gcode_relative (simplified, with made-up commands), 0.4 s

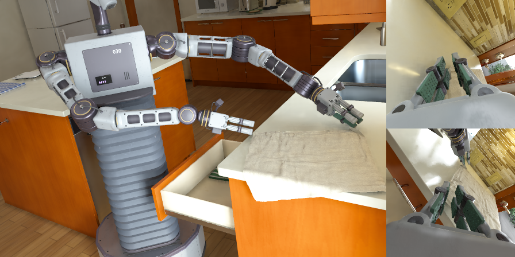R 528 468 953, 31 90 -31, 90 -17 40, 16. L 669 813 962, 86 36 -36, 45 -23 86, 18. Camera 1808 94 1546, -91 12 -39, 19 97 -14

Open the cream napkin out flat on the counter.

T1 G91 G1 X-7.3 Y-30.8 Z9.2 A1.6 B3.4 C-2.5 S19.8
T2 G91 G1 X-27.3 Y-16.3 Z28.1 A1.9 B5.5 C-2.1 S26.9
